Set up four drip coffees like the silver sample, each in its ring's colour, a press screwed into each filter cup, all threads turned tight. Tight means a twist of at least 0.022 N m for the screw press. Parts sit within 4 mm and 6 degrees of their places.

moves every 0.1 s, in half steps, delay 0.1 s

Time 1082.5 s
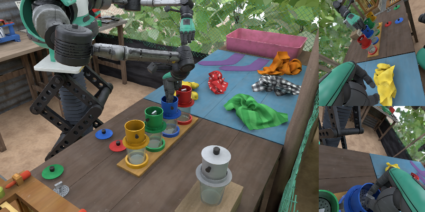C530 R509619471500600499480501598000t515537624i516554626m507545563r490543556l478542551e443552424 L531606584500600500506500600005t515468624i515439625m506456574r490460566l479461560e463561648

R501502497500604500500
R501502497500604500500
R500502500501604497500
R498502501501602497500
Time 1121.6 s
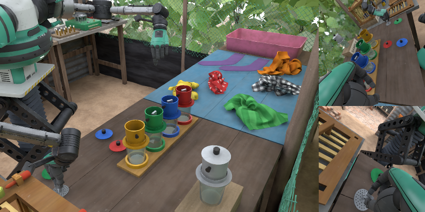C530 R423649397500600500427500568000t515536624i516559625m506544574r490540566l478539559e376558363 L496606530500600500508500600005t515468624i515439625m506456574r490460566l479461560e430561595

Rt500503499i500498499
Rt501507497i501493497m500500498r500500498l501501499
Rt501512495i502489495m500500497r500500497l501501497
Ri502489496m500500497
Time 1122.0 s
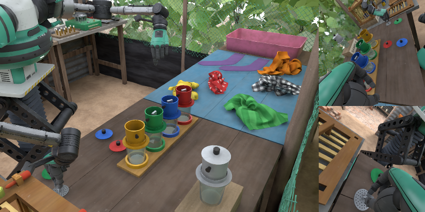C530 R423649397500600500427500568000t515538624i516557625m506544574r490540565l479539559e376558363 L496606530500600500508500600005t515468624i515439625m506456574r490460566l479461560e430561595

Rm500500497r500500497l501500497
R500496500m500500497r500500497
R500476500500496500500m500500497l500500498
R501450502500494500500i502489496m500500497r500500497l500500498
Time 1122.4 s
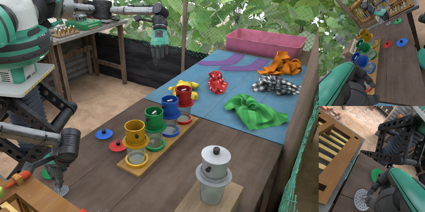C530 R423649397500600500427500568000t515539624i516557625m506544570r491540561l479539555e376557363 L496606530500600500508500600005t515468624i515439625m506456574r490460566l479461560e430561595

R509426506500488500500
R517410511500484500500m500500497r500501497l500501498
R535408520500482500500
R551416526500480500500m500500497
